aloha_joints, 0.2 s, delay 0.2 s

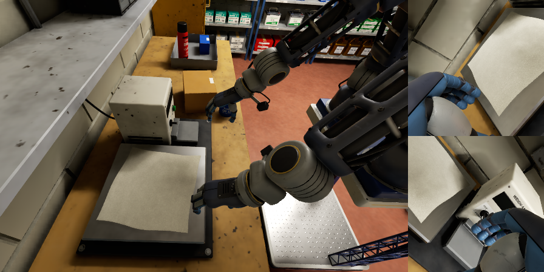R joints -37 30 -26 113 -10 4 32, 724 -8 200, 1 -1 -100, 100 -7 1, 60, tips 13 3 105, 18 75 106, 3 75 105, -10 76 102. L joints 17 33 -5 105 67 18 -84, 750 276 196, 1 0 -100, -100 7 -1, 59, tips 13 -4 105, 18 -75 106, 3 -75 105, -10 -77 102. Torso joints 670. Camera 794 441 618, -3 -66 -75, -100 -2 5
[0.291, 0.569, -0.079, 1.825, 1.164, 0.318, -1.468, 0.73, 0.013, -0.004, 0.105, 0.018, -0.075, 0.106, 0.003, -0.075, 0.105, -0.010, -0.077, 0.102, -0.647, 0.524, -0.455, 1.970, -0.177, 0.074, 0.554, 0.74, 0.013, 0.003, 0.105, 0.018, 0.075, 0.106, 0.003, 0.075, 0.105, -0.010, 0.076, 0.102, 0.670]

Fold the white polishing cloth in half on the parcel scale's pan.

[0.221, 0.787, -0.160, 1.514, 1.072, 0.410, -1.318, 0.74, 0.013, -0.003, 0.105, 0.018, -0.075, 0.106, 0.003, -0.076, 0.105, -0.011, -0.076, 0.102, -0.650, 0.772, -0.426, 1.617, -0.093, 0.204, 0.611, 0.75, 0.013, 0.003, 0.105, 0.018, 0.076, 0.106, 0.003, 0.076, 0.106, -0.011, 0.076, 0.102, 0.670]
